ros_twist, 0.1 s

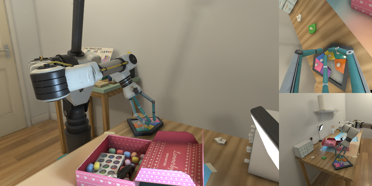R 513 89 56, 44 28 -85, -72 -45 -53, 22, tips 0 -17 199, 15 8 199, -15 8 200. Camera 1061 -610 462, -63 72 -29, 75 66 -1

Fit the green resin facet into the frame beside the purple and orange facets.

twist: {linear: {x: 0.237, y: 0.077, z: -0.001}, angular: {x: -0.03, y: 0.00, z: -1.76}}
gripper: {position: 0.022}
thumb: {thumb_x: 0.000, thumb_y: 0.000, thumb_z: 0.000}
index: {index_x: 0.000, index_y: 0.000, index_z: 0.000}
middle: {middle_x: 0.000, middle_y: 0.000, middle_z: 0.000}
